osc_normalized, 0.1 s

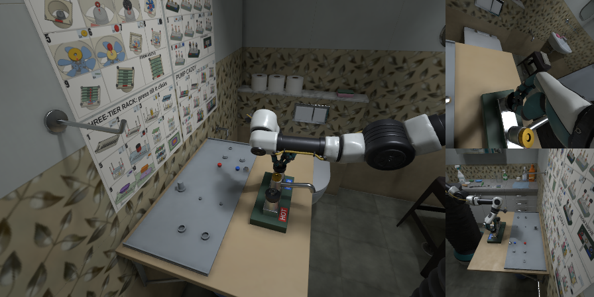R 455 -486 129, 0 0 -100, -83 -56 0, 15, tips 15 31 124, 23 61 125, 5 62 125, -10 43 56, -22 41 51. Base. Camera 594 200 638, 9 -83 -55, -100 -8 -3

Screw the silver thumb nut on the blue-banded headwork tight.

[0.000, 0.000, 0.000, -0.002, -0.003, 0.019, 0.99, -0.015, -0.056, 0.016, 0.003, 0.031, 0.009, 0.000, 0.025, 0.006, 0.000, 0.000, 0.000, 0.000, 0.000, 0.000, 0.000, 0.000, 0.000]
